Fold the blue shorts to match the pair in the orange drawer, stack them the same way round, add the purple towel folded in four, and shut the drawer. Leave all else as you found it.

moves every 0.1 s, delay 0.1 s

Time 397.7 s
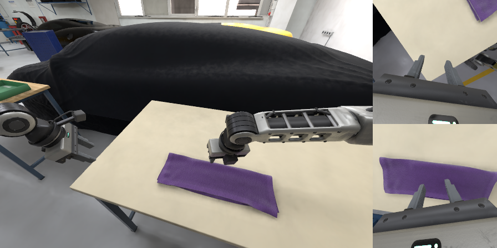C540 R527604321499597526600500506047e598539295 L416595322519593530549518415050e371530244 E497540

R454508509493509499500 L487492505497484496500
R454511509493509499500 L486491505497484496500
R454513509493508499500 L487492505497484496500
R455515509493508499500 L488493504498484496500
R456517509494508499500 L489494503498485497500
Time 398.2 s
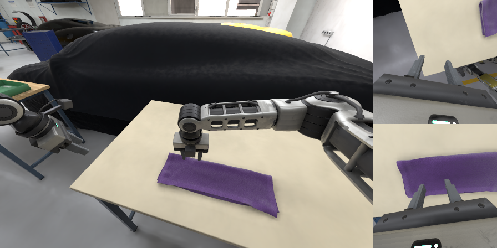C540 R502609326505599511599496488047e570544307 L409591325517594530574508433050e371529243 E497540

R457519509494508499500 L489495503498485497500
R459519508494507499500 L490495503498486496500
R467515506496505499500 L492497502498489497500e500497499
R477510505498504500500 L495498501499493498500e500496499
R489506504 L499498500499496499500
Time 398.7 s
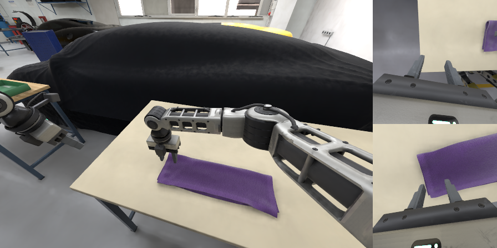C540 R480618330509600498597491475047e542551306 L403588327515594531589501454050e371529242 E497540

L500500500
hold
R501500500500500500500 L500500500
hold
R500505501
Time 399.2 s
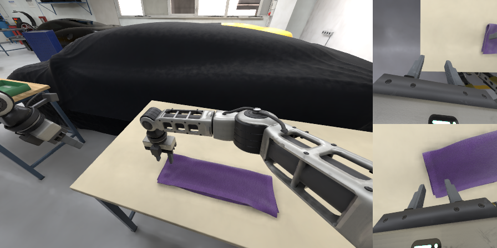C540 R477620331508600498596491473047e538552305 L403588327515594531591500458050e371528242 E497540

R501510501500500499500
R501516500
R502520500500500499500
R502522499499500498500
R502521499
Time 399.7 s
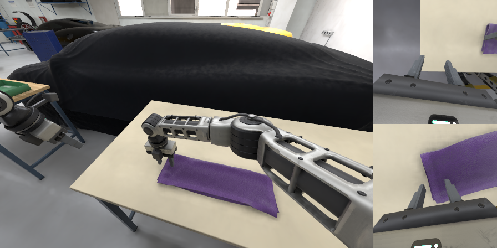C540 R478628331510599497596489473047e536555303 L403588327515594531591500457050e371528242 E497540

R501517499500500499500e495505497
R501511500
R500506500
hold
hold
R502506500500500499494
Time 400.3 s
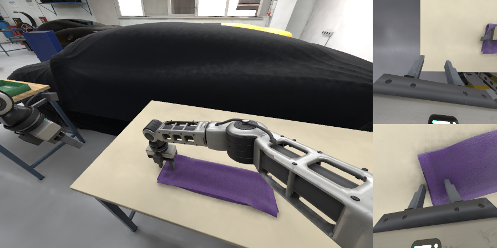C540 R478633331511599497596488473047e534557302 L403587327515594531591500457050e371528242 E497540

R503506500500500499488
R505505499
R506505499499500499490
R506505498
R505505499500500500496
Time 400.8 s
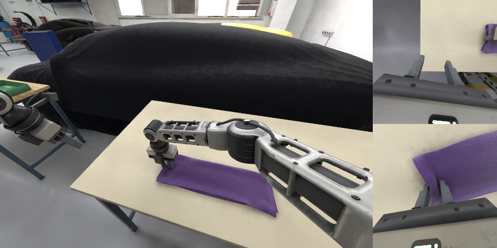C540 R479633331512599497596488474025e535557303 L403587327515594531591500457050e371528242 E497540

R506505499
R505505499500500500493
R505505499
R504505499500500501494
R505505499
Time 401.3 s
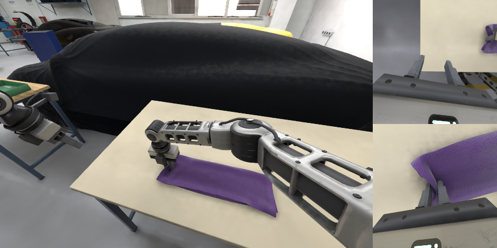C540 R481632330512599497596487474013e537557303 L403587327515594531591500457050e371528242 E497540

R505505499499500500494
R505505499499500499494
R504505499500500500495
R503505499500501500495
R502505500500501500495
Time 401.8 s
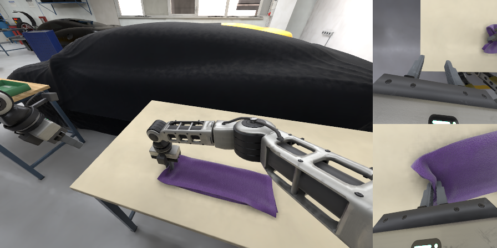C540 R482632330511599497596488474009e539557304 L403587327515594531591500457050e371528242 E497540

hold
hold
R504497499
R506488498500500502500
R509479498500500503500
R511471497500500503500
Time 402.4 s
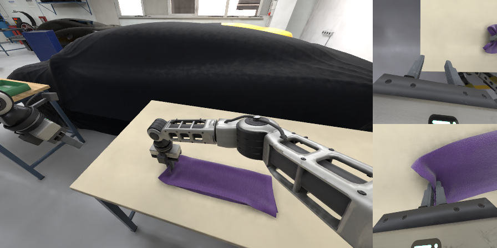C540 R483630330510599497596489473007e542556304 L403587327515594531590500457050e371528242 E497540

R513467496501500504500e528481508
R514468496501500505500
R517469496501500505500
R519471495501500505500
R520472495501500505500
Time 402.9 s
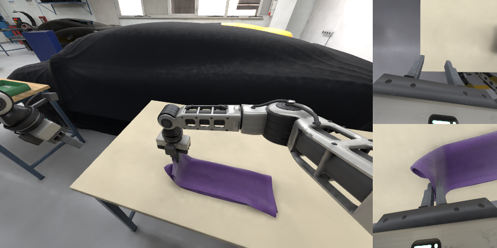C540 R490613328502600499596497474007e558548308 L403587327515594531590500457050e371528242 E497540

R522474494501500505500
R524477493501500505500
R526480492501500505500
R528483492501500506500
R529485493502500506500
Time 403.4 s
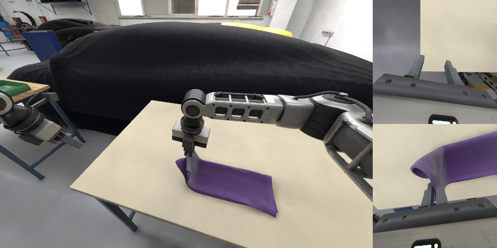C540 R503600324493600502596507474007e577543305 L403588327515594531590500457050e371528242 E497540

R530487492502500506500e538492483
R530488491501500506500
R531491491501500506500
R532493492501500506500
R533496491501500506500
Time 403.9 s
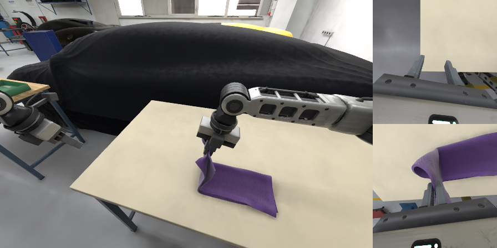C540 R519593320482598505595519474007e598540295 L403588327515594531590500457050e371528242 E497540

R532499491501500506500
R532504491502500506500
R532507491502500506500
R532510492501500506500
R531512492501500506500
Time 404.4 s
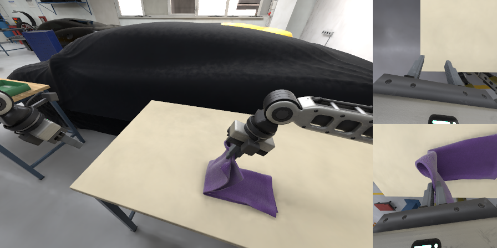C540 R537593315471595508592530475007e617540276 L403587327515594531590500457050e371528242 E497540

R530514492502500506500
R529515492502500507500
R528517492501500507500
R527519493502500506500
R524522493502500506500
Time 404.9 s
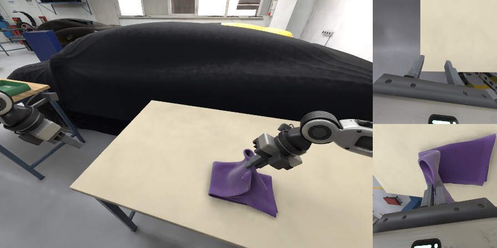C540 R553601311460591511588542476007e626539255 L403587327515594531590500457050e371528242 E497540

R523524493502500507500
R522525494502500507500
R521526495502500507500
R519527495502500508500
R518527495502500507500
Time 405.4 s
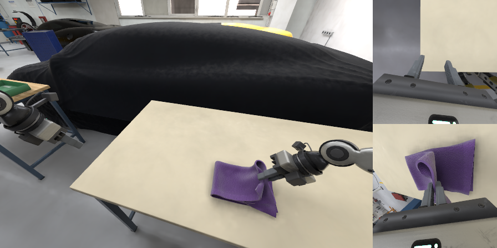C540 R566614307449585514582553477007e629536244 L403587327515594531591500457050e371528242 E497540

R513522496502500506500
R507515498502500505500
R503508499
hold
hold
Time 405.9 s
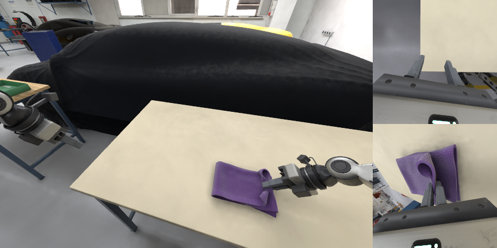C540 R572624305441579517576562479007e629537244 L403588327515594531591500457050e371528242 E497540

hold
R504503498
R508505497
R507506497
R504505499500499500513
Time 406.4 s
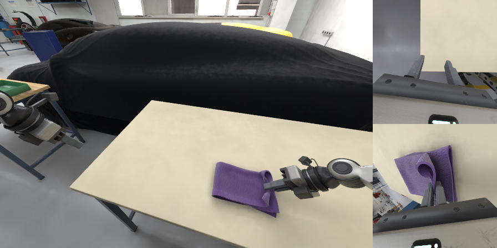C540 R574625305441579517576562479007e629537244 L403588327515594531591500457050e371528242 E497540

hold
hold
R500500499
R501500499
R508502496499501498500
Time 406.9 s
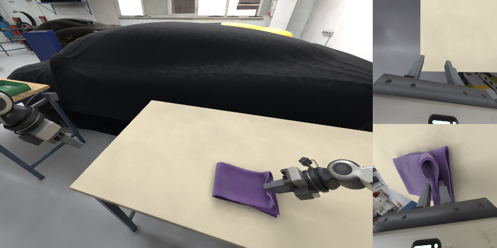C540 R575626304441579516576562480020e629537244 L403588327515594531591500457050e371528242 E497540

R517504492499501496500
R521503488499500496503
R523502487498499496500
R525499487498500495500
R526496488499500495500
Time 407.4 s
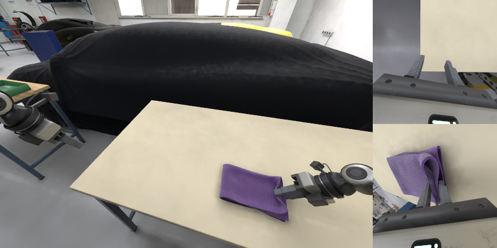C540 R584628299446583514580556478020e629535240 L403588327515594531591500457050e371528242 E497540

R526487490498500492500
R526476492497500488500e500486477
R521464496500502485497
R514461499502503484500
R507474500502502489500
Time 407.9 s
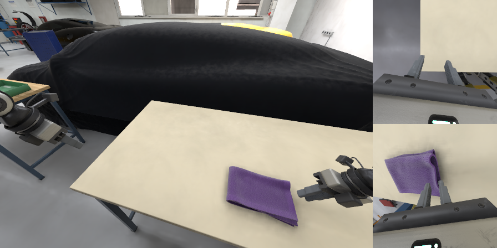C540 R597616295465592514589538476020e629527229 L403588327515594531591500457050e371528242 E497540

hold
hold
hold
R500500500500500500503
hold
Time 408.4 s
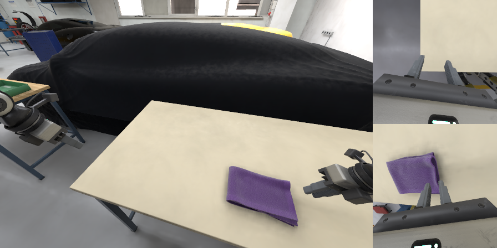C540 R598611295471594515591532475020e628524225 L403588327515594531591500457050e371528242 E497540

hold
R490499503499500499505
R478498507497500497515
R467498510496500494500
R461498512495500492512
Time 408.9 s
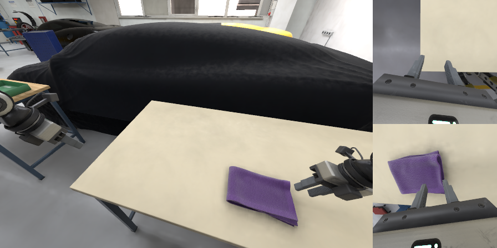C540 R592611297474596513592528474038e629526228 L403588327515594531591500457050e371528242 E497540

R458498513495500491500
R458499514495500491510
R458500514495501491500
R458501513494501490500
R458504513495501490500
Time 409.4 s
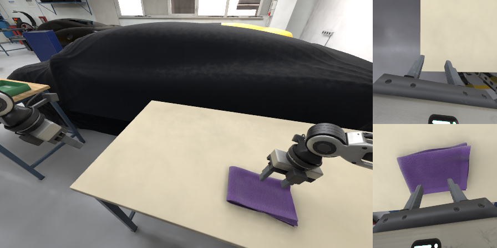C540 R569610304491600503596510472060e627539251 L403588327515594531591500457050e371528242 E497540

R459509514497501490500
R461516512497501491500e465524551
R463520511497500491500
R472518509498500493500
R481513506499500495500
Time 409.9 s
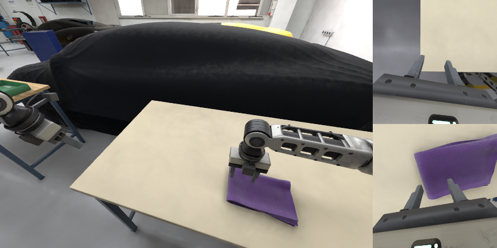C540 R549617311509600497595490471060e610554280 L403588327515594531591500457050e371528242 E497540

R491507502
hold
R500501500500500500500
hold
hold
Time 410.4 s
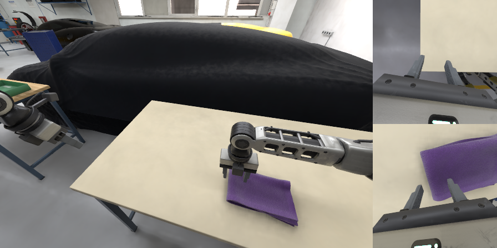C540 R545620312513599496595487471060e604558285 L403588327515594531591500457050e371528242 E497540

R501504500
R501510500
R501515500500501500500
R501518500
R502520501
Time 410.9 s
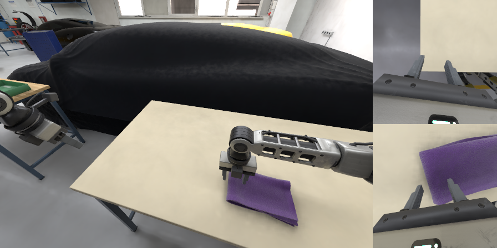C540 R546625312513599496594487470060e604559285 L403588327515594531591500457050e371528242 E497540

R501519501
R501515500
R501510500
R501506500
hold
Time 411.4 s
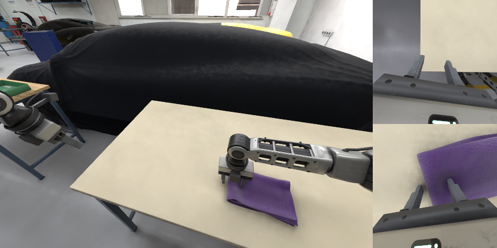C540 R546632312513599496594487470060e603563284 L403588327515594531591500457050e371528242 E497540

hold
R502504499
R503504499500500500495
R504504499
R504504499499500499494
R504504499
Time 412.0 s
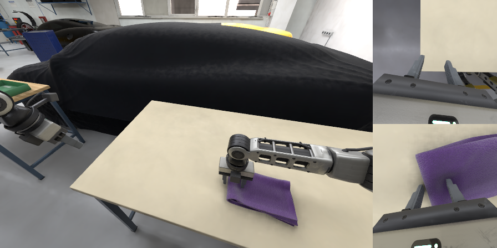C540 R547632312514599496594485470051e603563284 L403588327515594531591500457050e371528242 E497540

R504504499500500499492
R504504498500500499500
R503504499499500499497
R504504498499500498500
R504504498499500498493
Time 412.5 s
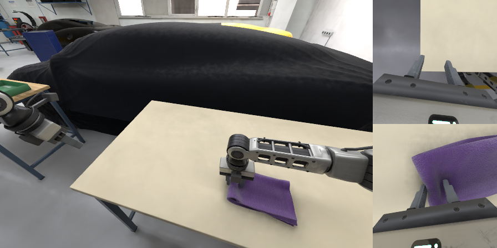C540 R548632312517598494594482470040e603562284 L403588327515594531591500457050e371528242 E497540

R505504498499500497500
R504504498499500497495
R504504498499501497500
R504504498498501497494
R504504498498500495500
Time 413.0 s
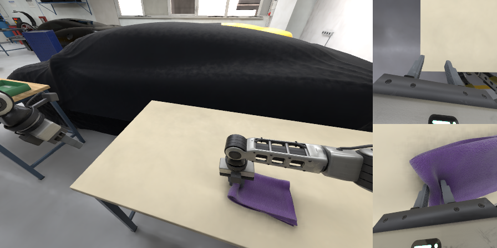C540 R550632311523597493592475470025e601563285 L403588327515594531591500457050e371528242 E497540

R504504498498500495493
R504504498498500497500
R503504498499500499490
R503504498499500499490
R502505499500500500492
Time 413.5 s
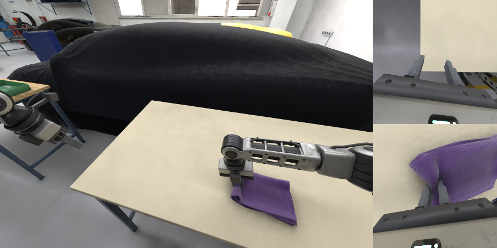C540 R551632311529595491591469471016e599563287 L403588327515594531591500457050e371528242 E497540

R502505499500500500492
R501505499500500500492
R501505499
hold
hold
R502497499500500502500 L503499498500498500500
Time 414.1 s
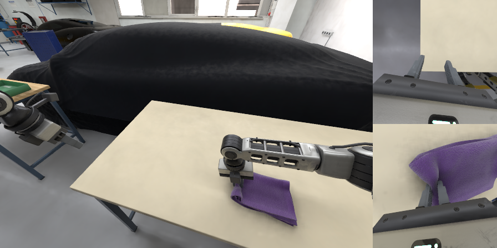C540 R551632311530595491590468471015e599563287 L403588327515594531591500457050e371528242 E497540

R502488498500500503500 L506499495500496500500
R504478498500500504494e513486496 L509498492500495500500
R505470498501500504495 L511497490500494500500
R507467498502499504495 L512497489500493501500
R508467498501499504495 L512498489500494500500
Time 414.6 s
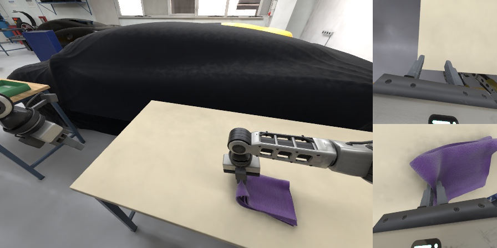C540 R553623310525596492592473471010e604558285 L406587323512594532593500464050e371529240 E497540

R511468497501500504500 L511498489499494500500
R514470496501500504500 L509498490499495500500
R517472495501499504500 L509498490499495500500
R518473494501499504500 L509499490499495501500
R518473494501500504500 L510499489499495500500
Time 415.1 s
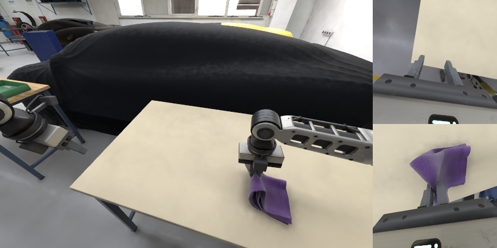C540 R559606308518598495594481472009e614550278 L412586318508594532597500475050e370529238 E497540

R518472494501500504500 L510499489498496500500
R516471493501499504500 L510500488498495500500
R515472493501499505500 L512500487498494500500
R515471493501499505500 L513500486498493500500
R514471493501500505500 L513500486498493500500
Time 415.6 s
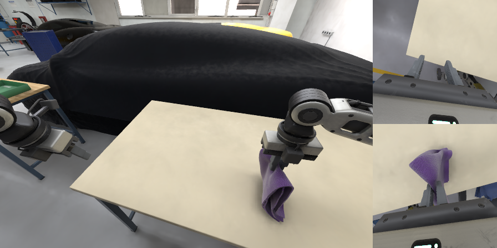C540 R569591305510599497596489472009e622541265 L417585311505595530599500485050e370529238 E497540

R513470493501500505500 L514501485498493501500
R512471493501499505500 L515501484498493500500
R510477494501499504500 L512500487498494500500
R506485496501499503500 L508500491498496500500
R503493498 L504501495499498500500
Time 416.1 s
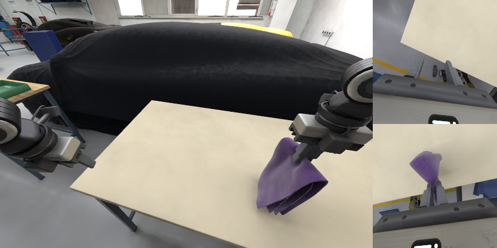C540 R575575301502600499596498473009e627535254 L425585304501596527600500498050e371528241 E497540

R501498499500500501500
L500500500
hold
hold
hold
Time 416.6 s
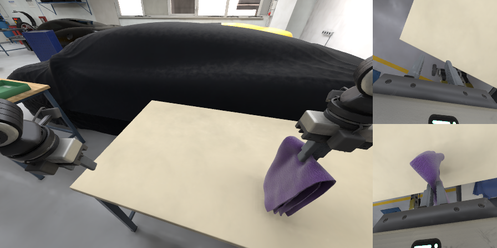C540 R576574300500600500596500474009e627534252 L426585302500597526600500499050e371528241 E497540

hold
hold
hold
hold
hold
